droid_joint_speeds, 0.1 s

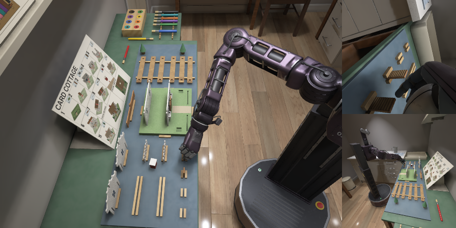R joints 80 103 -104 117 54 -26 -9, 389 -443 59, 28 -42 -87, 83 56 0, 18, tips 13 18 105, 13 61 106, 5 37 62, -8 34 56, -18 33 51. Torso joints 660. Base. Camera 744 -189 877, -45 -40 -80, -61 79 -5

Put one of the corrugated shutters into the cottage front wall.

[0.00, -0.03, -0.02, -0.02, -0.04, 0.01, 0.05, 0.77, 0.000, 0.000, 0.000, 0.000, 0.000, 0.000, 0.000, 0.000, 0.000, 0.000, 0.000, 0.000, 0.000, 0.000, 0.000, 0.000, 0.000, 0.000, 0.00]
